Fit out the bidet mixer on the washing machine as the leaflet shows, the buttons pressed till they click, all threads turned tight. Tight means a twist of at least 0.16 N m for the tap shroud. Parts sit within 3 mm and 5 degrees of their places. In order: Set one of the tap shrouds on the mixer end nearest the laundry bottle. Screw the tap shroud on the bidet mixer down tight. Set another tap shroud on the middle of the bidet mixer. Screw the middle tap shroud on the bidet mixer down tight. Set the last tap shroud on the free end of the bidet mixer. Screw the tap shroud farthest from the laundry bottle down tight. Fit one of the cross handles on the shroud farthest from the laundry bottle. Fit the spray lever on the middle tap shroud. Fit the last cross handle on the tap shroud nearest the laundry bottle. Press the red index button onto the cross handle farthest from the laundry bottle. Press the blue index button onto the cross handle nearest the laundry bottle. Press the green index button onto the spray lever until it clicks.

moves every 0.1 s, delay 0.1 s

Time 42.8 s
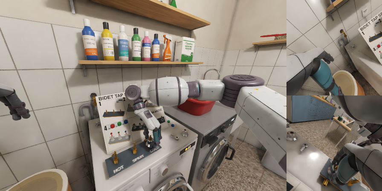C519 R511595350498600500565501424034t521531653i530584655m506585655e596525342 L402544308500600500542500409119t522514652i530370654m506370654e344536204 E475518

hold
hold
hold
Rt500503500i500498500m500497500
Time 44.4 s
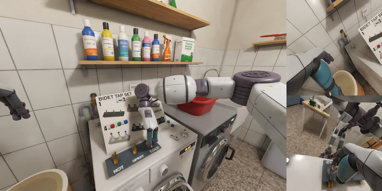C519 R511594349500600501502501400022t522536653i530579654m505578654e607523337 L402544308500600500542500409119t522514652i530370654m506370654e344536204 E475518

R499500498499553501500e550517474
R499500499500554501500
R499500499500553501500
R499500499501548502500e540505469
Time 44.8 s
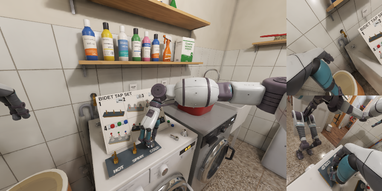C519 R511594349502600500429501429022t522536653i530578654m505577654e627528327 L402544308500600500542500409119t522514652i530370654m506370654e344536204 E475518

R498501499501543502500
R498501499501540501500
R498500500501536501500
R498501500501534501500e516509486
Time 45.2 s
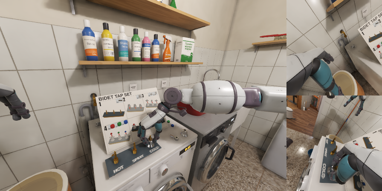C519 R511594349501600500401501488022t522535653i530578654m505577654e640530316 L402544308500600500542500409119t522514652i530370654m506370654e344536204 E475518

R498501500501533500500e513516491
R499501500501534500500e507515495
R499501501501534500500e501513500
R498501501501535500500e496512506
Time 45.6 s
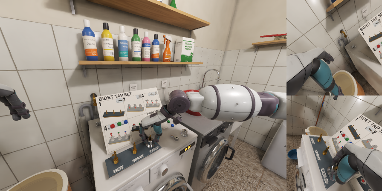C519 R510594349500600500408500538022t521535653i530577654m505577654e645535312 L402544308500600500542500409119t522514652i530370654m506370654e344536204 E475518

R499501501501537499500
R499501501501538499500
R499501501501540499500
R499501501501544499500e463487530
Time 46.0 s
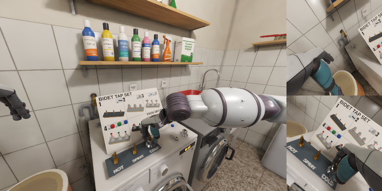C519 R510594349499600499440500580022t521535653i530577654m505577654e642538316 L402544308500600500542500409119t522514652i530370654m506370654e344536204 E475518

R499501502501547498500
R500501503500550497500e444482539
R501501503500551497500e440484537
R501501502501545497500t509526493i499488496e447485530
